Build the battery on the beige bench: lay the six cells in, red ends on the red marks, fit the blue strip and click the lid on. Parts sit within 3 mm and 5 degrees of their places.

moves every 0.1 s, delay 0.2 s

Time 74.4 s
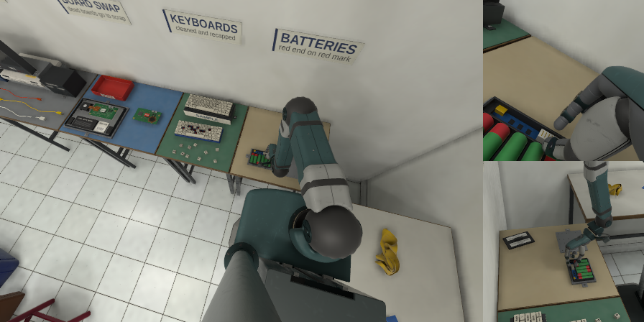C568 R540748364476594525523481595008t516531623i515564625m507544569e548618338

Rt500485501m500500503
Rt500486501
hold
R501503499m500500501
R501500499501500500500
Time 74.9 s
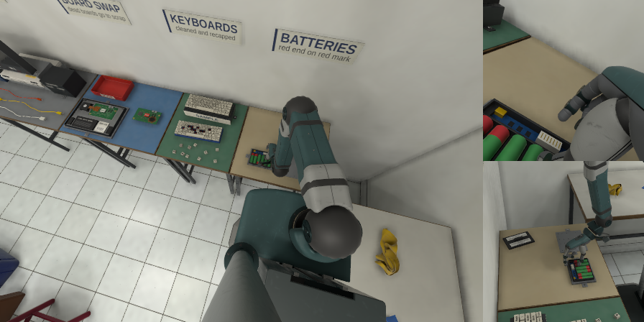C568 R540747364476594525523481595028t514516623i515575625m506544573e548618339

R501496499t501490501
R501489500t502494501
R504484501501501500500t501503501
R513485505502502498500t500511500
R523490511504502496500t500512500
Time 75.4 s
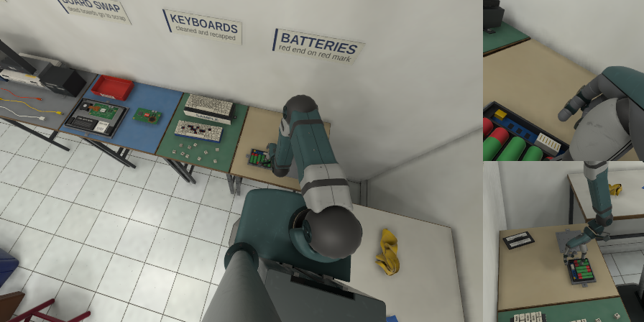C568 R540745364476594525523480595038t515506624i515575625m506544574e549615339

R537495517506504493500
R549499522507505491500
R556500524508506489500
R558500525508506489500
R558500526507506489500
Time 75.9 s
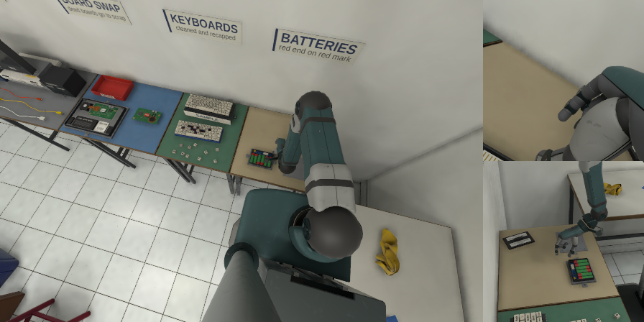C568 R552741370484593532526472593026t516518625i515575625m506544574e559613339

R558501526507506489500
R559502525507506489500
R557503524506506489500
R549504521505505491500
R538504516504504493500
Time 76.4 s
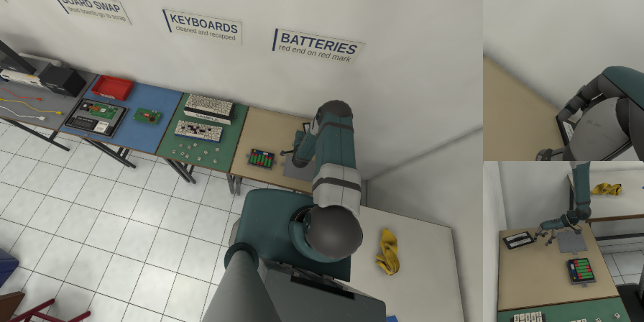C568 R582741384506589545528455585026t516519625i515575625m506544574e576620335

R523503510503502496500
R511502504501501498500
R504501501
hold
hold
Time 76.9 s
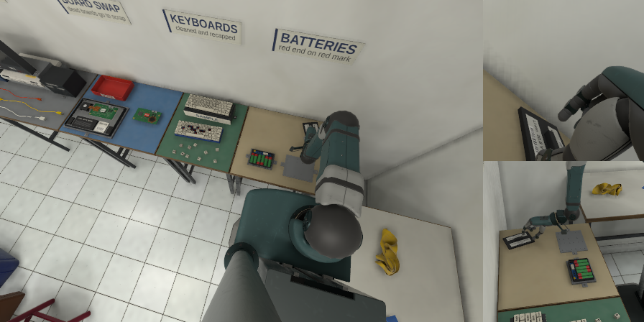C568 R602743394520584550527446579026t516519625i515575625m506544574e583626332

R500504499
R500508498
R501512498
R501513499501500500500
R501511499
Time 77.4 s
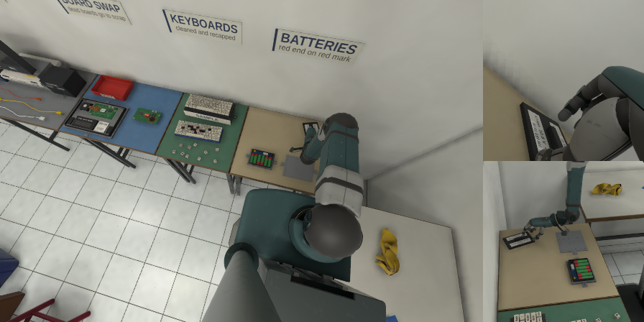C568 R602745393520584550527446579026t516519625i515575625m506544574e583628331

R504507498501501500500
R513504495501503500500
R521501493502504499500
R527500492502505499500
R530500493503506499500t499500500
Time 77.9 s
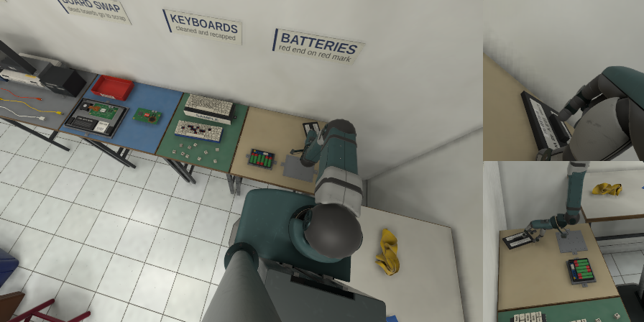C568 R606749392522583551530444578025t516519625i515575625m506544574e584634329

R531500496503506499500
R531500498502505498500
R527500499502504499500
R520499500501503499500
R511496500
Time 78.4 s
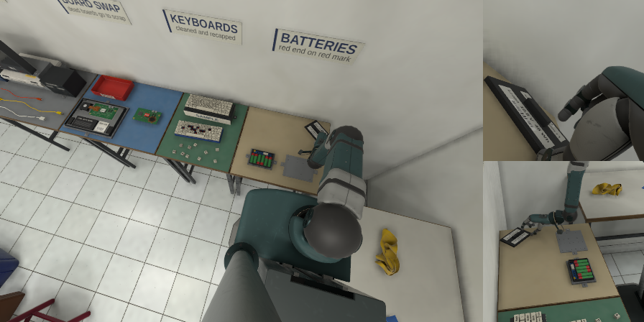C568 R621749390529580552536440572025t516519625i515575625m506544574e591637325

R504492500500501500500
R500487500500501503500
R500484504499502507500
R502489514496504518500
R504497524492508529500
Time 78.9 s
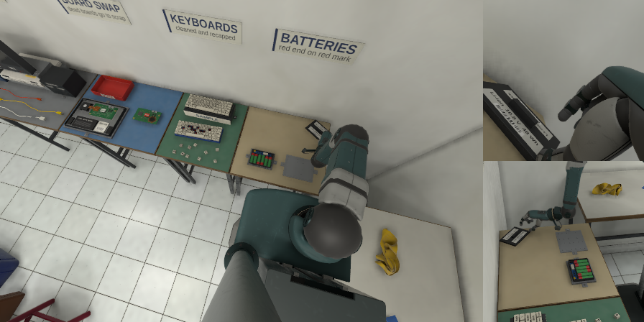C568 R625745390528581552539441570025t515519625i515575625m506544574e594634325

R505503529490512535500
R505505528489515535500
R503504521491514528500
R502503514493511519500
R501502506496506510500
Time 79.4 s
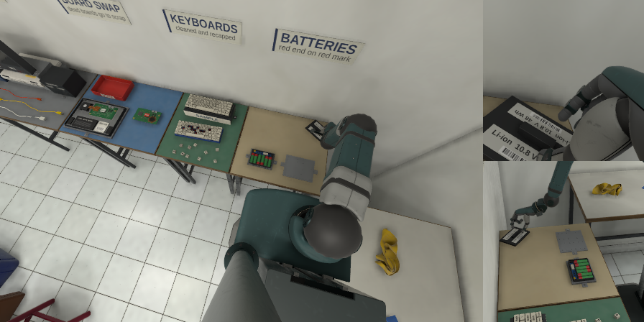C568 R625745402490592537574482565025t515519625i515575625m506544574e594624328

hold
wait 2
R500500500
R500502501t500513500i500488500
R499504502499499499500
R499507503t500513500i500487500
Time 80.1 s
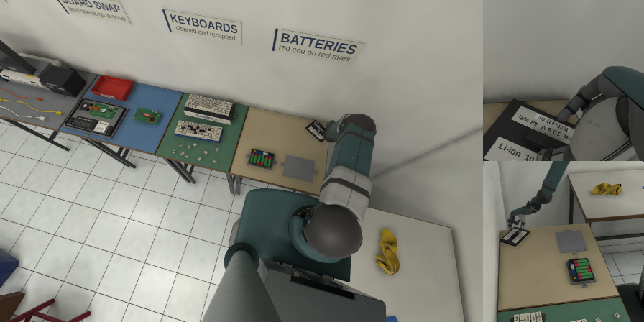C568 R625746404481592533580495560025t515519625i515575625m506544574e593624328

R499509503499499500500t500503499i500497499
R499510502t500507498i501492498m500500498
R499508501t500502499i500497499m499500500
R500505499t501506499i501494499m500500499
R501503500t500505499m500500498
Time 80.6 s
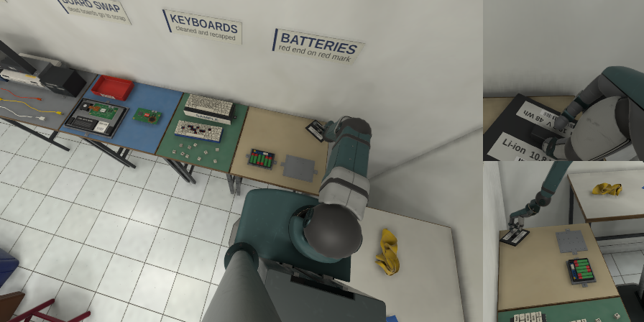C568 R625750406481593532579495561005t515533624i516561625m506544574e592629327

Rt500507498i501495498m500500497
R500502500t500508498i501494499m500500497
Rt500509497i501494498m500500497
Rt500510497i501493498m500500497
Rt500511497i501492497m500500497
R500499499i501491497m500500497
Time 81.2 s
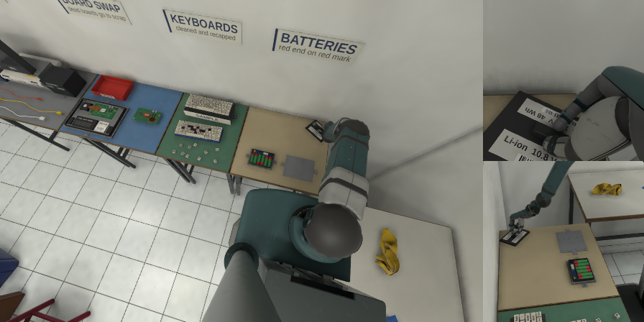C568 R625751406481593532579495561002t516534624i516558625m506544570e592630327

R500493498t501513496i502490496m500500497
R498485496t501514496i502488496m500500497
R494477494500499499500
R485475489500497499500m500501498
R473477484499496499500m500501498
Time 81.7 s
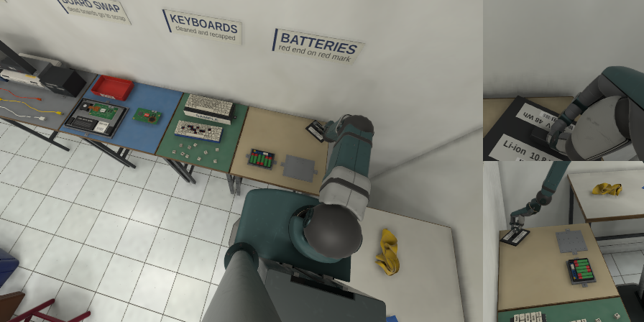C568 R624746404481593532579495561000t516541622i517552623m506544565e593626328

R459484479499493499500t500494502i499506502m500499510
R447492474499491498500
R440498471499489498500i499506502
R457500480499492499500m500500502
R481500493m500501501
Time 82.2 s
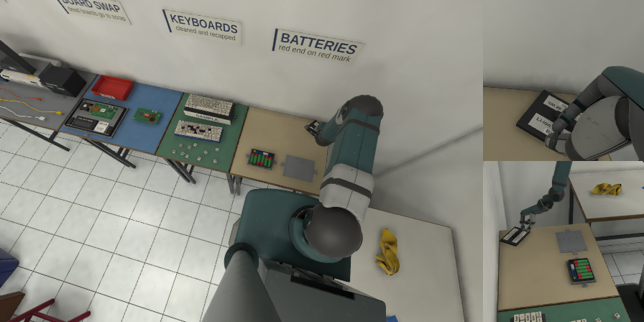C568 R605738393481594529571493570000t516537624i516557625m506543573e589608332

hold
R499501501
R500500500500500500500t500498500i500501500
R506501503500501500500t499489500i499510500
R516503509500503500500
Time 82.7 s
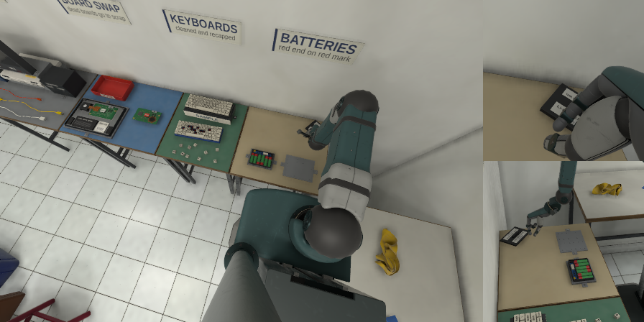C568 R597738390480594528568493573000t516536624i516559625m506544575e584606334

R529508516500505501500t500492500
R542511523500506501500
R548514526501507501500
R549515527501507501500
R539516520501506501500
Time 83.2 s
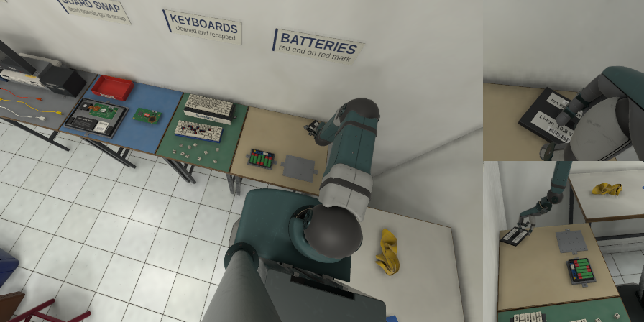C568 R611742398481594529573494568016t515525624i515568625m506544575e589611332

R523517510
R509516503
R503513500
R502508499
R501504499
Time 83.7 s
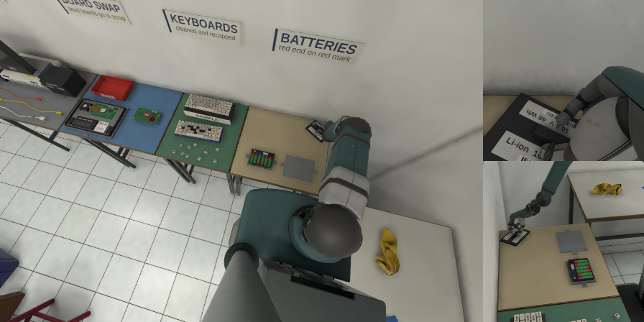C568 R624750405482593531578494563016t515525624i515568625m506544575e592628327

hold
Rt498500500
Rt498501500i500499500
R501504499t499508500i501492500
R501506499t499505499i500496499m500500499
Rt500511498i501491498m500500497
R502507500t500518495i502487495
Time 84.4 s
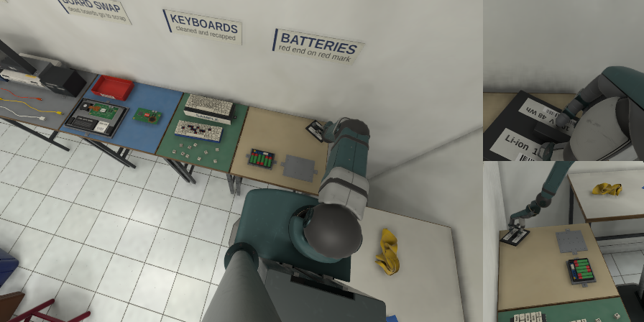C568 R624751406482593531578494563013t517526625i516565625m506544575e592630327

Ri502488496m500500497
Rm500500497
Ri501492498
R501504499500500500500t499504499i500496499m500500499
Rt500499500i500500499m500500502
